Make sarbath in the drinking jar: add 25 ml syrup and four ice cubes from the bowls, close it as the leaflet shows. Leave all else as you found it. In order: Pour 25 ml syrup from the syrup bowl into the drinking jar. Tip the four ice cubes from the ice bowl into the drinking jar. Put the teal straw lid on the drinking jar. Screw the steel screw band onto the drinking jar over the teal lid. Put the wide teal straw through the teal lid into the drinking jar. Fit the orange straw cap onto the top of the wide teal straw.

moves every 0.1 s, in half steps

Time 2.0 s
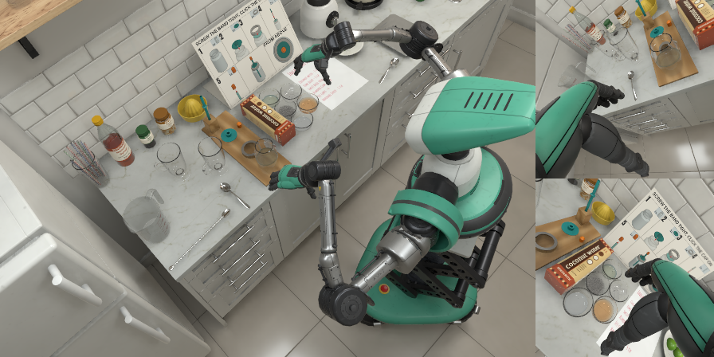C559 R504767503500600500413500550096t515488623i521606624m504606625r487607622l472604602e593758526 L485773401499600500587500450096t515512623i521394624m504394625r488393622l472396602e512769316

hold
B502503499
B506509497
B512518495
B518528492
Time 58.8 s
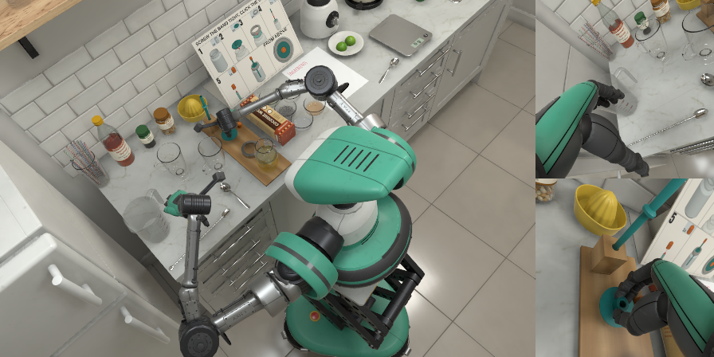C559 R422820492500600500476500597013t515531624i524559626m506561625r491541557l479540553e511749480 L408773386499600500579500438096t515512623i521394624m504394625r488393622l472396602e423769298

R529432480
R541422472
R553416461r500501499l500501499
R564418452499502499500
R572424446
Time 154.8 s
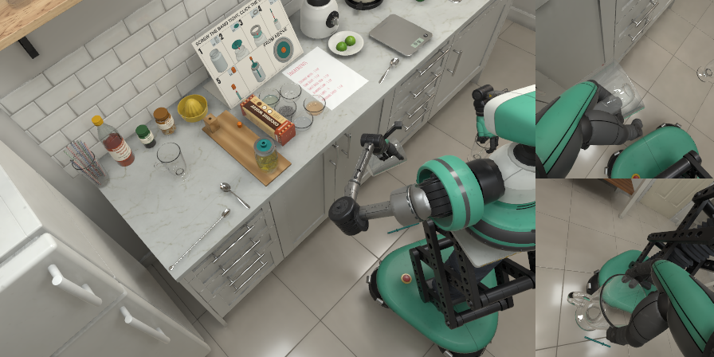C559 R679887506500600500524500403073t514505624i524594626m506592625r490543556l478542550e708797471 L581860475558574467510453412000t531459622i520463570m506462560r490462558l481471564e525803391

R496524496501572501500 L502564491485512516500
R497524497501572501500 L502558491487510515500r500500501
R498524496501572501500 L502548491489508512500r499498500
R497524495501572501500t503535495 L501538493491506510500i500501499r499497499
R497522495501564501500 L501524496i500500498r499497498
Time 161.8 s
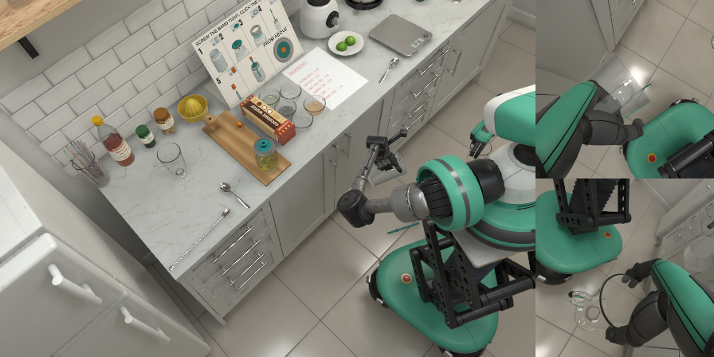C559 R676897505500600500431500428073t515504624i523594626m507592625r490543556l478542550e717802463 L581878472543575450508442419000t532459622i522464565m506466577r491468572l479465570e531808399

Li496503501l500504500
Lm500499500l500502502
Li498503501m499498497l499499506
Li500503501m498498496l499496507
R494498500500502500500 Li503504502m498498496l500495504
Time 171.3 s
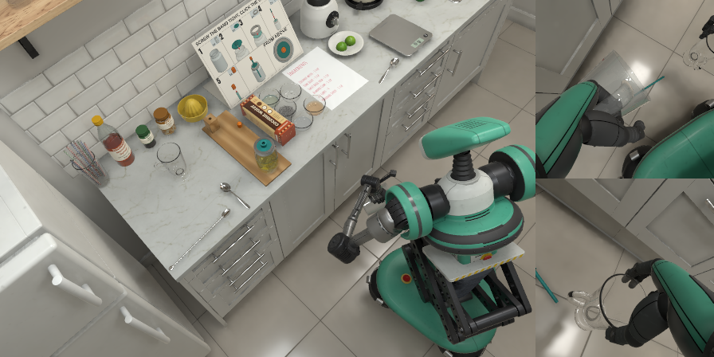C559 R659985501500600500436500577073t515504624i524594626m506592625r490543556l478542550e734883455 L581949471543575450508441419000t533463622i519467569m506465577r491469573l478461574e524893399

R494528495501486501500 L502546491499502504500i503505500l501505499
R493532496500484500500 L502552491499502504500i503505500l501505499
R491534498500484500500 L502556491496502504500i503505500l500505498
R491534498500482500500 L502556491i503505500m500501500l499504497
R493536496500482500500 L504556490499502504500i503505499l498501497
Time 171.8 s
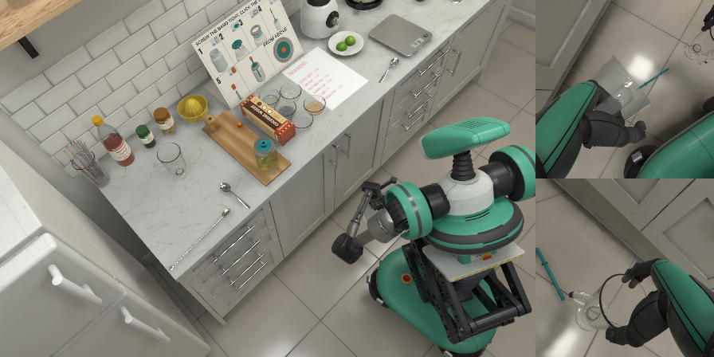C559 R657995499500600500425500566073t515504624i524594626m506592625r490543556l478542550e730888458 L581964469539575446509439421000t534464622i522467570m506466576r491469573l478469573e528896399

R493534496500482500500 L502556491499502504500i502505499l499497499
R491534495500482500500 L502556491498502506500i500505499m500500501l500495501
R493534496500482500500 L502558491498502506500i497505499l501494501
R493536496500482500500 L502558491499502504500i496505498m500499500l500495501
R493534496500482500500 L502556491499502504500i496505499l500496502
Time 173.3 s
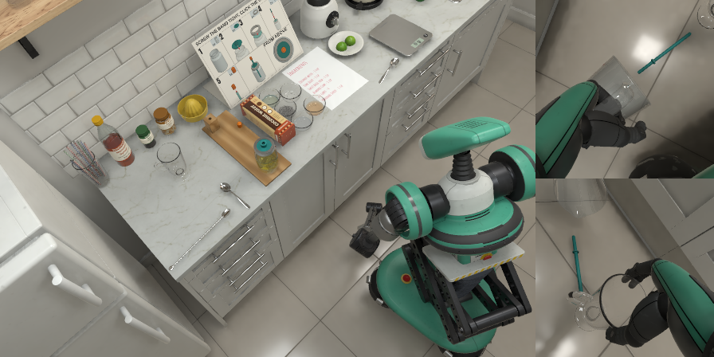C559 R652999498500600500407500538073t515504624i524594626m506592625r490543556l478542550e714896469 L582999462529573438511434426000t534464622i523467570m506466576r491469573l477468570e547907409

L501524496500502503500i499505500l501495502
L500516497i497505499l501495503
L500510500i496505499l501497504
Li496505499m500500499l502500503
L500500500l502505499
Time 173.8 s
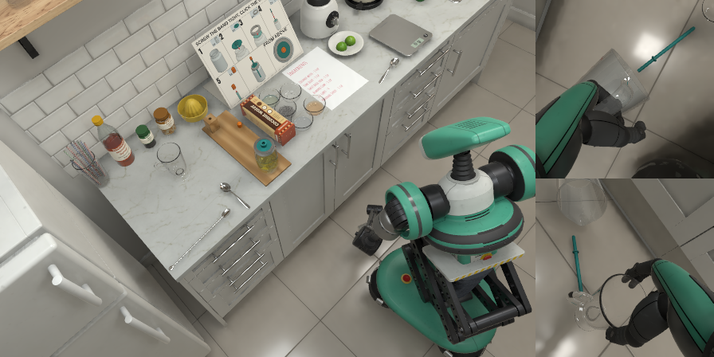C559 R652999497500600500407500538073t515504624i524594626m506592625r490543556l478542550e714896469 L582999461527574438511434426000t533464622i519467570m506466577r491469573l478461576e549908411

Li500505499l501505499
Li503505500l501505498
Ll500505495
Li503504501l499503494
Li503504501l498501496
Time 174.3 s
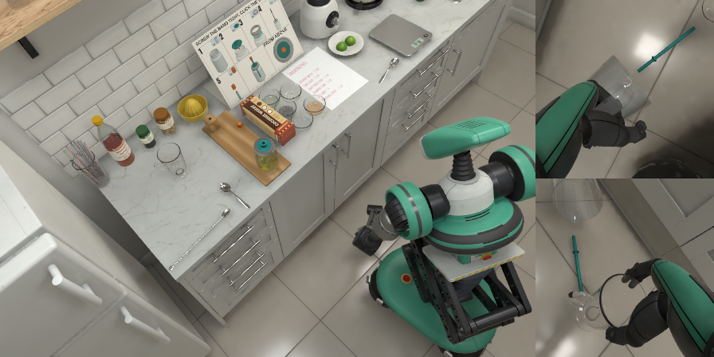C559 R652999497500600500407500538073t515504624i524594626m506592625r490543556l478542550e714896469 L582999461527574438511434426000t535464622i520467570m506466576r491469573l479469571e549908411

Li503504501m500500501l499497500
Li503504501l500495501
R499500499 L500500500i503505500l501495501
R499502499 L501504501i502505499l500495502
R499508499 L504510501i500505498l500496504
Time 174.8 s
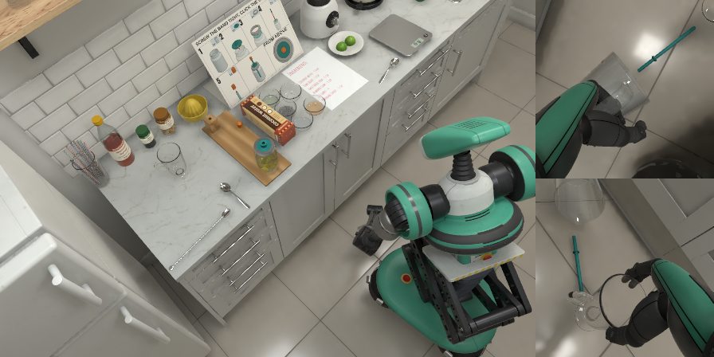C559 R652999497500600500407500538073t515504624i524594626m506592625r490543556l478542550e714896468 L582999461527574438511434426000t535464622i523467570m506466577r491469573l478463572e550908412

R499512499 L507514501i498506498l501498505
R496516496 L509520502i496506497l502501502
R494516498 L509522505i496506497l502505499
R497514497 L507522504i496506497l501505499
R497510497 L509518502i499505498l500505497
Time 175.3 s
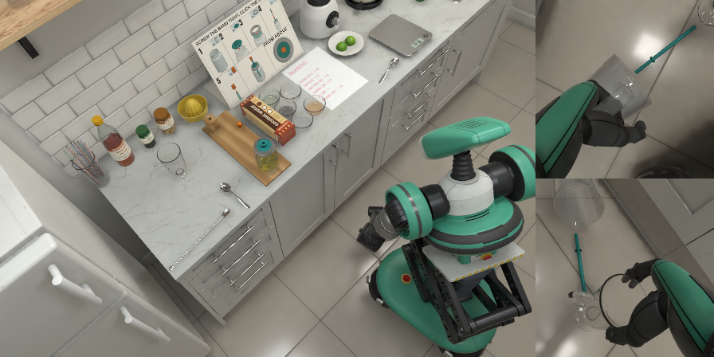C559 R651999497500600500407500538073t515504624i524594626m506592625r490543556l478542550e709899467 L584999462527574438511434426000t534464622i518468569m506466577r491469573l479465575e555909416

L506516502i503505500m500500499l500504494
L501512501i503504501m500499499l499503493
R500498500 L501510501i503503503l499500496
L501508501i503503503l499497499
L500508500i503503503m500499501l500495501
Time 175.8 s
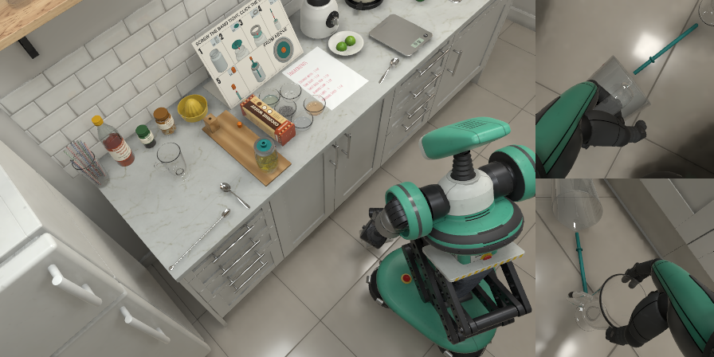C559 R651999496500600500407500538073t515504624i524594626m506592625r490543556l478542550e708900467 L584999462527574438511434426000t535464622i520467571m506465575r491469573l478468570e558909419

L500508500i503503503m501500503l501495502
L500506500i503504502m500500501l501495505
L499504501i503504500m500501500l501497506
Li502505499l500499505
Li501506498l501503501
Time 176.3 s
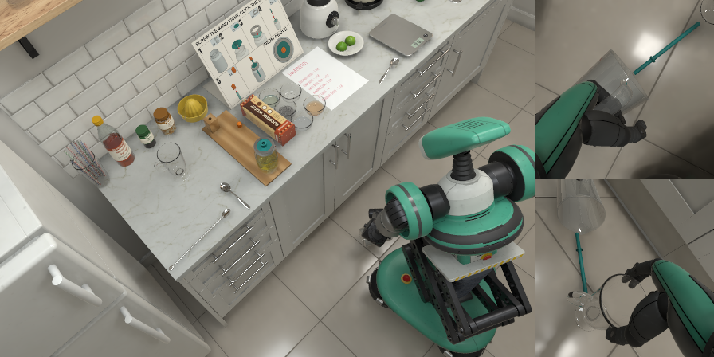C559 R651999496500600500407500538073t515504624i524594626m506592625r490543556l478542550e708900467 L584999462527574438511434426000t535464622i522467572m506466577r491469573l478462576e559909421

Li500506497l501505499
Li498506497l500505497
Li498506498l499504494
Li499504501l499503492
Li501503502
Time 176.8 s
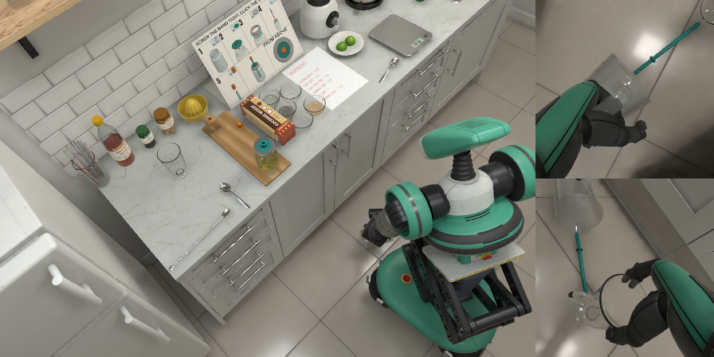C559 R651999496500600500407500538073t515504624i524594626m506592625r490543556l478542550e708900467 L584999462527574438511434426000t535464622i520468572m506466576r491469573l478468571e559909421

R499498501 Li501503502l501499497
Li501503502l501496501
Lm500499501l501495503
R500496500 Ll500495504
Li502505500l500496506
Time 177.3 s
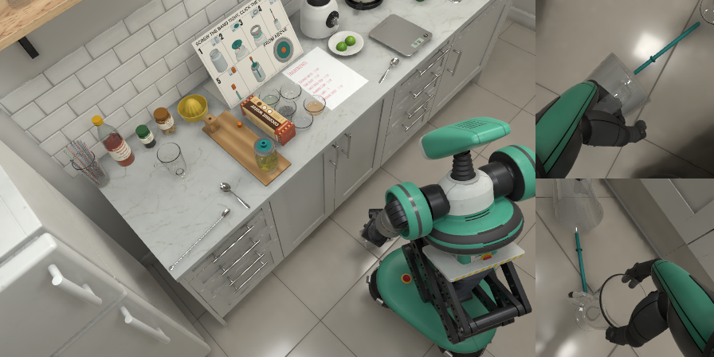C559 R651999496500600500407500538073t515504624i524594626m506592625r490543556l478542550e708900467 L584999462527574438511434426000t535463622i520467573m506465577r491469573l479464572e559909421

Li503506498l500498506
Ll500501503
Li504506497l501505499
Li503506497l500505497
Rt503534496i498484501 Ll500505495
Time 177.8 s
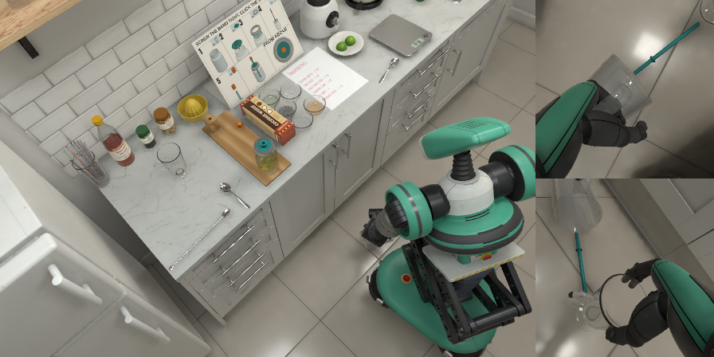C559 R651999497500600500407500538073t515504624i524594626m506592625r490543556l478542550e708900467 L584999462527574438511434426000t535465622i522468573m506465577r491469573l479465576e559909421

Li500506497m500501499l499504492
Li499504500l500502493
R500500500 L500500500i499503501l500500496
R500504500t503536495i498483501m501484498 L501502499m499500500l501496499
R500506500 L500502500m499499501l501495502
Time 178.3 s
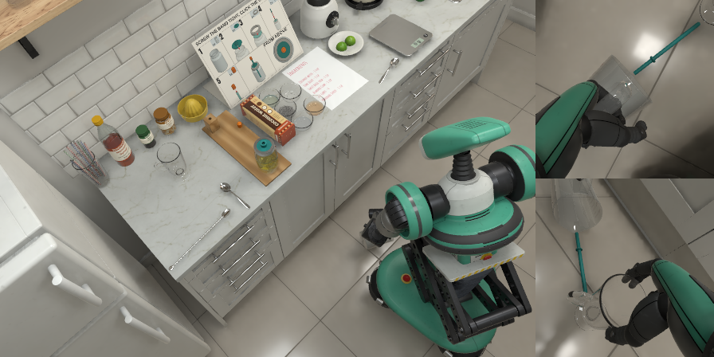C559 R651999497500600500407500538073t515504624i523594626m506592625r490543556l478542550e707901467 L584999462527574438511434426000t535464622i521467574m506467575r491469573l478467569e559909421

R500506500 L500504500i500503500m499498502l501495504
Lm500499501l500496507
R500502500 Lm501500500l499497507
R500502500 Ll499500504
R500502500 Ll500504501
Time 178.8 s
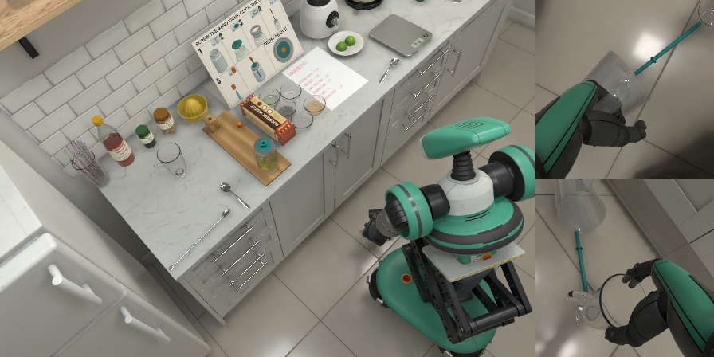C559 R651999496500600500408500538073t515504624i523594626m506592625r490543556l478542550e705902466 L584999462527574438511434426000t535464622i520467574m506465577r491469573l478462577e560909421

R500496500 Ll500505498
Ll500505495
R500498500t501537495i499483501m500483498 Ll500504492
Ll501503492
Ll502500494
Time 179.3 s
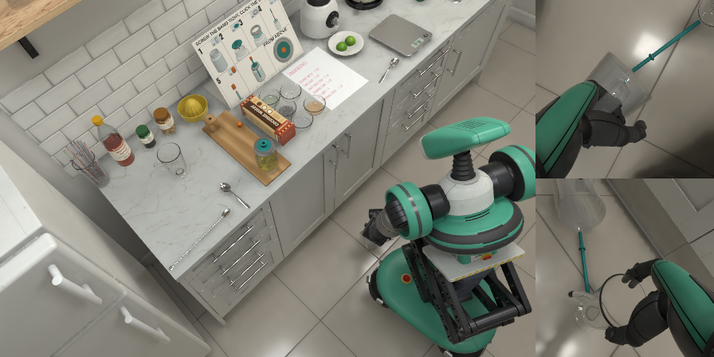C559 R651999496500600500408500538073t515504624i523594626m506592625r490543556l478542550e706902466 L584999462527574438511434426000t535464622i520467574m506466576r491469573l478468571e560909421

Ll502498497
Lm499499502l501495501
R501496501 Li501505500l500495504
R501492501 Li501506498m499498503l499496506
Li502506497m500499501l498497507
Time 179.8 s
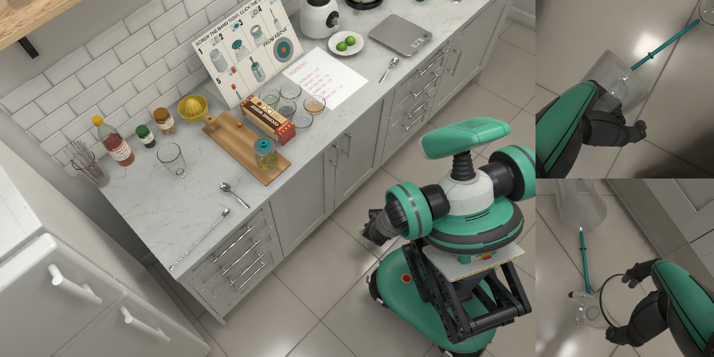C559 R651999497500600500407500538073t514504624i523593626m506592625r490543556l478542550e706901466 L584999462527574438511434426000t535464622i520467575m505465578r491469573l479463572e560909421

Li503506497m501500499l499500505
Li503506497m501501498l500503502
Li503506497l500505498
Ll500505496
Li501506497l500504492
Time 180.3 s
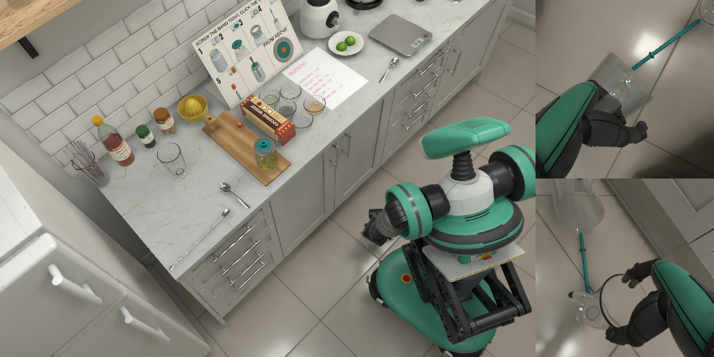C559 R651999497500600500407500538073t514504624i523593626m506592625r490543556l478542550e706901466 L584999462527574438511434426000t536465622i522468574m506465576r491469573l478466576e560909421

Li499505499l502503492
Li499503500l502500494
Lm499500501l502498497
Lm499499502l501496500
Lm499498503l500495503
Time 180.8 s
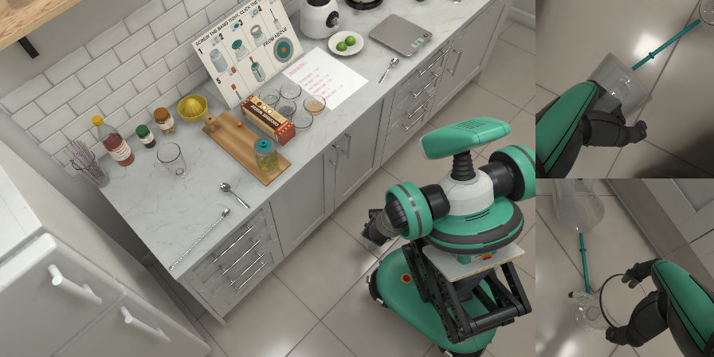C559 R651999497500600500407500538073t514504624i523593626m506592625r490543556l478542550e706901466 L584999462527574438511434426000t535464622i521467575m505466576r491469573l480466569e560909421

R499498499 L500500503i501506498m500498503l499496505
R496498499 L499500507i501506497l498497507
R494496498 L498502509i502506497m501500500l499499505
R496496499 Li502506497m501501498l500502502
R496498499 Li503506497l500505499
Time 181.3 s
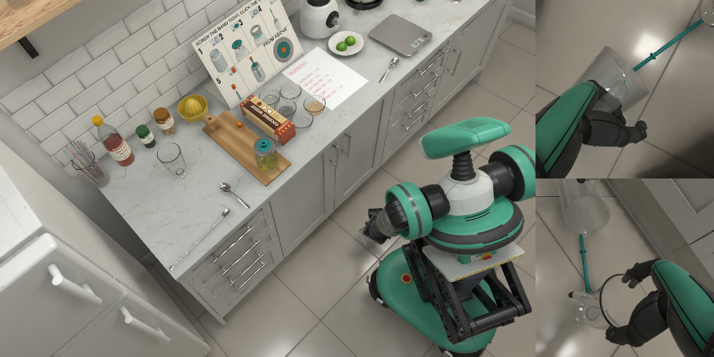C559 R650999496500600500408500538073t514504624i523593626m506592625r490543556l478542550e706901466 L584999463527574438511434426000t535465622i521468575m506465578r491469573l478462577e561909423

R493498499 Ll500505497
R491496498 Ll500504494
R490496496 Li500504498l501503492
R490498496t503537494i498482501 Li499503499l502501493
R487498497 Lm499500500l502499496
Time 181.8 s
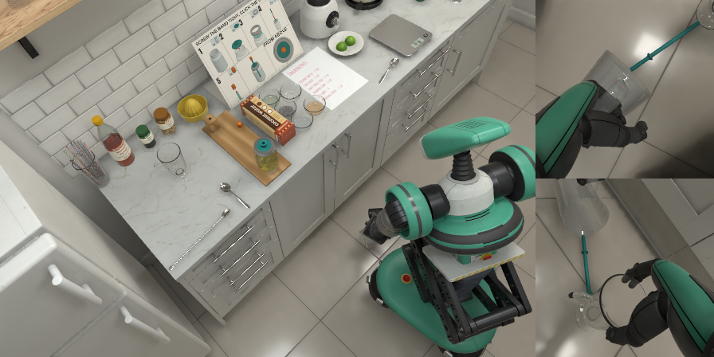C559 R648999496500600500407500538073t514504624i523593626m506592625r490543556l478542550e705902466 L584999464527574438511434426000t535465622i521468576m506466576r491469573l478468570e561909423

R489498498 Li500502498l501497499
R487496497 Ll500495503
R487496497 Li501504497m499499501l500496505
R486498495 Li501506497m500499501l499497508
R486498495 Li502506497l498498506
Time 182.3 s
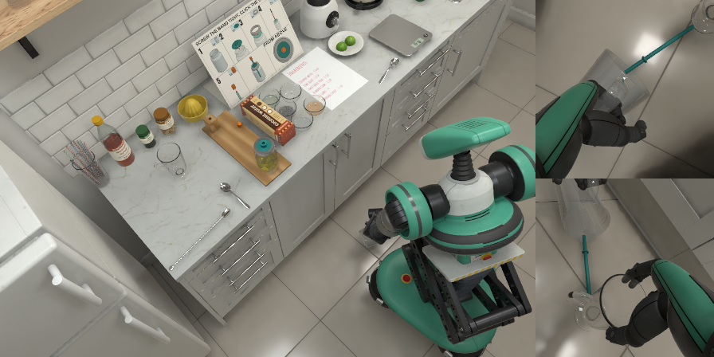C559 R644999495500600500407500538073t514504624i523593626m506592625r490543556l478542550e704902466 L584999463527574438511434426000t535464622i520468576m505465577r491469573l479463574e561909423

R487496497 Lm501500500l499501504
R487496497t503536495i499483501 Li503506497l500504499
R487498497 Ll500505497
R487498497 Ll500504493
R487496497 Li500505496l501503492
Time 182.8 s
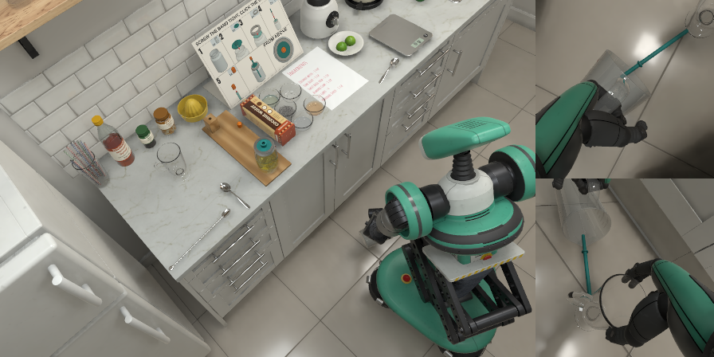C559 R641999494500600500408500538073t514504624i523593626m506592625r490543556l478542550e702903466 L584999463527574438511434426000t536465622i522469577m506465577r491469573l477466575e561909423

R490496496 Li499503497l503502493
R494498498 Li499502497m500501500l502500495
Ll501498498
Ll500496501
Lm500499501l500496504
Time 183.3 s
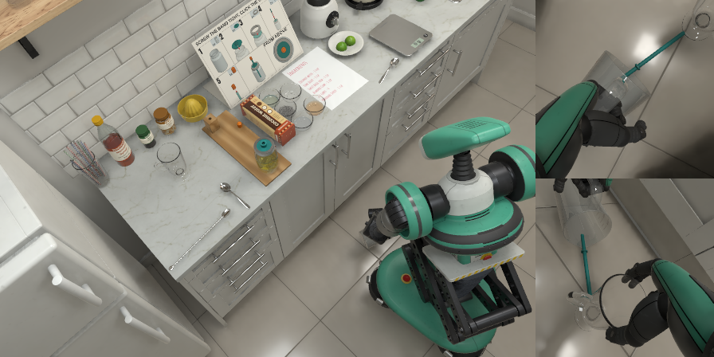C559 R639999493500600500407500538073t514504624i523593626m506592625r490543556l478542550e701904465 L584999463527574438511434426000t535463622i520468576m506466576r491469573l479466569e561909423

Li501505496l499496507
Li502506497m500499500l498497507
Ll499499505
Li503506498l500503502
Li503506497l500505498
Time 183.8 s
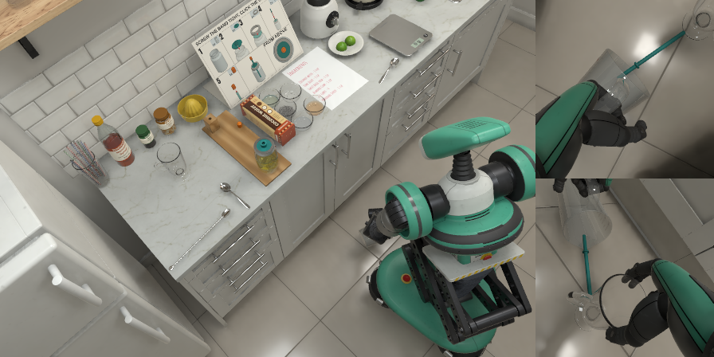C559 R639999493500600500408500538073t514504624i523593626m506592625r490543556l478542550e701904465 L584999463527574438511434426000t535464622i521469577m506465577r491469573l477462577e561909423

Li502506496l500505496
Li501505495l500504492
Li500503496l502503492
Li499502496l502501494
Li500501497l501498496
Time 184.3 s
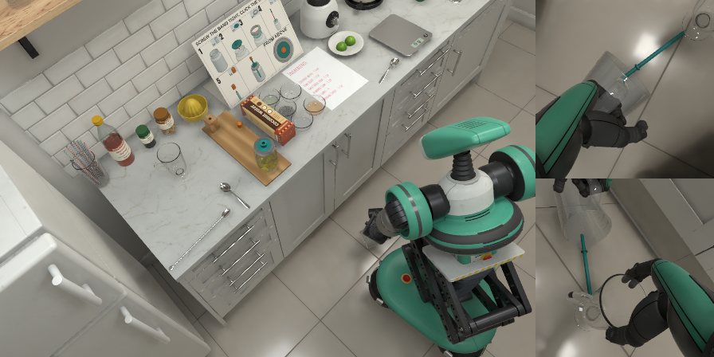C559 R640999493500600500408500538073t514504624i523593626m506592625r490543556l478542550e701904465 L584999464527574438511434426000t536464622i521469577m506466576r491469573l479468570e561909423

Lt496493499l501496500
Lm500499501l500495503
Li501504495m500499502l500496506
Li501505495l499497508
Li501506496m500501500l499499505
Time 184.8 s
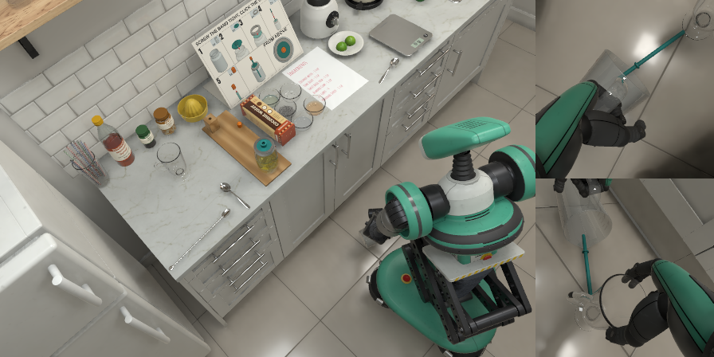C559 R639999493500600500408500538073t514504624i523593626m506592625r490543556l478542550e701904465 L584999463527574438511434426000t534463622i521468577m506465577r491469573l479463573e561909423

Li502506496m500501499l500502503
Ll501505498
Li502505495l500505496
Li502505494l499504493
Rt504536495i498483501 Li501503494l499503492
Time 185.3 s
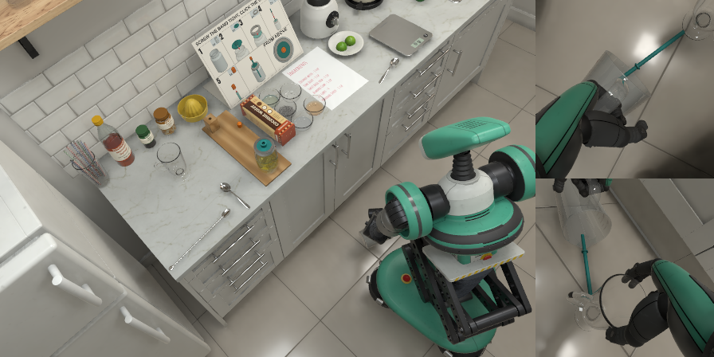C559 R639999493500600500408500538073t514504624i523593626m506592625r490543556l478542550e701904465 L584999463527574438511434426000t537465622i521469578m506466577r491469573l478467574e561909423

Li500502496l501501494
Li500502497m500499500l502499496
Li500502497l501497500
Rt503537494 Lm500498501l500495503
Li501503496m499498502l500496506
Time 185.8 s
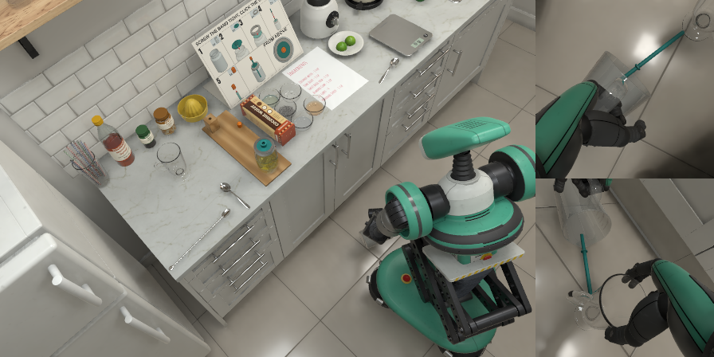C559 R640999493500600500408500538073t516504624i523593626m506592625r490543556l478542550e701904465 L584999463527574438511434426000t534463622i520468577m506465576r491469573l479465570e561909423

Li501505494l500496508
Li502505494m500500501l500498506
Rt502536495 Lt498494499m500501499l500502503
Lm501501499l501505497
Li502504493l500505495
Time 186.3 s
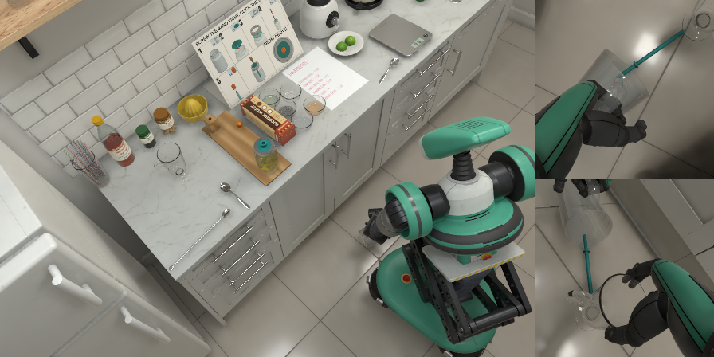C559 R639999493500600500408500538073t516504624i523594626m506592625r490543556l478542550e701904465 L584999463527574438511434426000t536463622i521469577m505465577r491469573l478464578e561909423

Ll499504492
Rt501535495m500484498 Li501503495l499503492
Li500503497m500501500l500502493
Li500502497m499501500l502499496
Li500502497m499500501l501497500
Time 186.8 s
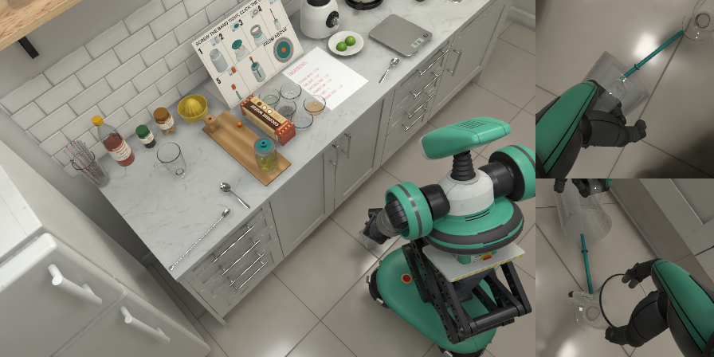C559 R640999493500600500408500538073t515504624i523593626m506592625r490543556l478542550e701904465 L584999463527574438511434426000t535463622i521468577m506466576r491469573l478467568e561909423

Ll501496504
Li500503496m499498502l500496507
Li501505494m500499500l500496508
Li501505495l499498506
Li501504495l499501504
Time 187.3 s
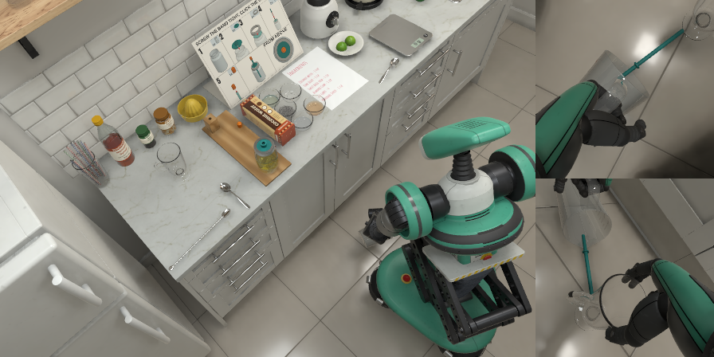C559 R639999493500600500408500538073t515504624i523593626m506592625r490543556l478542550e701904465 L584999463527574438511434426000t535463622i520468577m505465577r491469573l478462577e561909423

Li500503496l500504498
Li501503495l500505495
Li501504493l500504492
Li501503495l500503492
Li501502496m501501500l502502493
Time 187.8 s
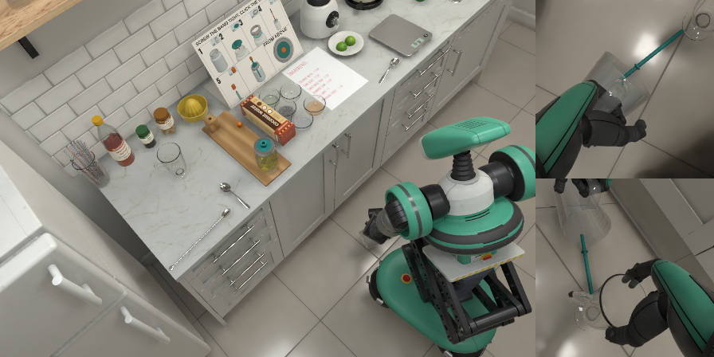C559 R639999493500600500408500538073t515504624i523593626m506592625r490543556l478542550e701904465 L584999464527574438511434426000t535463622i520468577m505465576r491469573l478467572e561909423

Li500502497l502500495
Lm502500501l502498498
R499496501 Lm501499502l501496503
R499496504 Li501503496m501498503l500496506
R499496507 Li502505494m499497503l499497508
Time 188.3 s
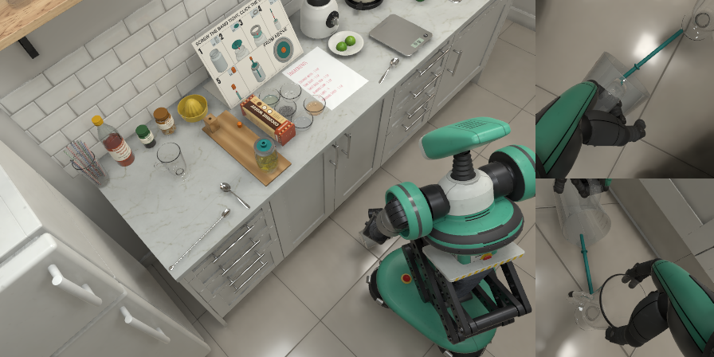C559 R639999494500600500407500538073t515504624i523593626m506592625r490543556l478542550e701903466 L584999463527574438511434426000t534462622i520468577m507466577r491469573l479464571e561909423

R498498509 Li503505494l498497507
R496498507t501535495i499483501 Lm498500499l499499505
R495498503 Li503505494m498502497l500502500
R490496499 Lm499502497l500505496
R487496497 Li502504493m500501499l500504493
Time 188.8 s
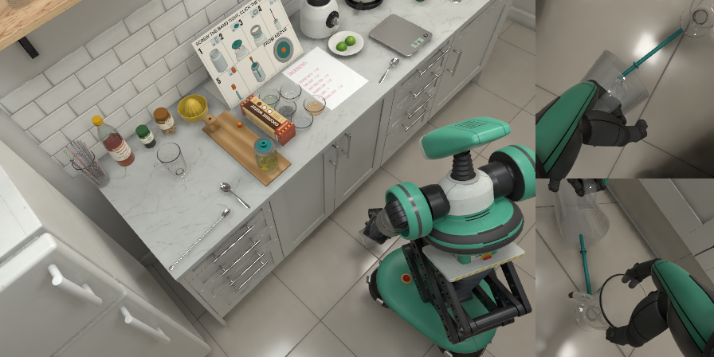C559 R638999495500600500407500538073t514504624i523593626m506592625r490543556l478542550e700903467 L584999463527574438511434426000t537464622i522468578m505466576r491469573l478464577e561909423

R486496495 Li500504493m501500500l500504492
R486498495 Li499503495l502502492
R484498497 Li499502496l502501493
R484498497 Li500502497m501499501l502499497
R483496495 Lm501499502l501497502
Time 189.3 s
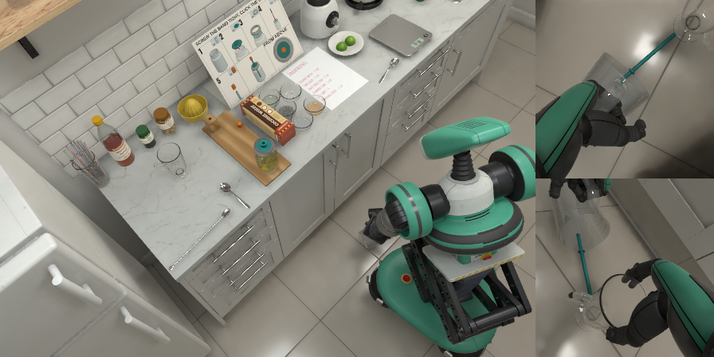C559 R634999494500600500408500538073t514504624i523593626m506592625r490543556l478542550e698904466 L584999464527574438511434426000t535462622i520468577m506466575r491469573l479467568e561909423

R481496494 Lm501498503l500496507
R481498494 Li501504494m500498504l499497508
R483498495 Li502504494m499498503l498497508
R483498495 Li503504494m498499501l499499505
R481496494 Lm498501498l499501501
